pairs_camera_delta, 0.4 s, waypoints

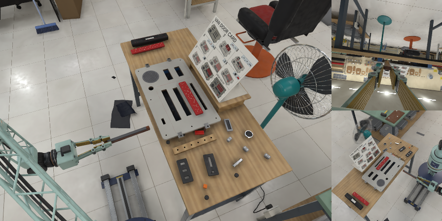R -318 167 1106, 92 -28 28, -39 -76 52, 25. Base. Camera 1036, 0 -57 -82

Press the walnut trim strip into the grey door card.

position x=+39 y=+55 z=-38 rotation rx=-0.5 ry=+0.9 rz=+1.2 grip=-15 | base forward=+0 left=+0 turn_left=+0.0
